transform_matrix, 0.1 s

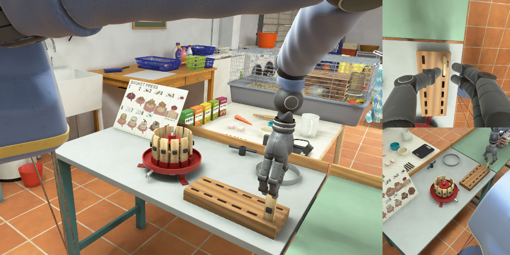R 646 -450 957, -6 -2 -100, -95 -29 6, 22, tips 0 -23 176, 15 22 178, -15 22 178. Base. Camera -22 -906 1415, 58 74 -34, 80 -60 4
matrix: 0.295 -0.954 -0.059 0.646 -0.956 -0.294 -0.020 -0.450 0.002 0.063 -0.998 0.957; gripper: 0.022; thumb: 0.000 -0.023 0.176; index: 0.015 0.022 0.178; middle: -0.015 0.022 0.178
base: 0.000 0.000 0.000

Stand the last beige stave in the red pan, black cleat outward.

matrix: 0.295 -0.954 -0.059 0.647 -0.956 -0.294 -0.020 -0.449 0.002 0.063 -0.998 0.945
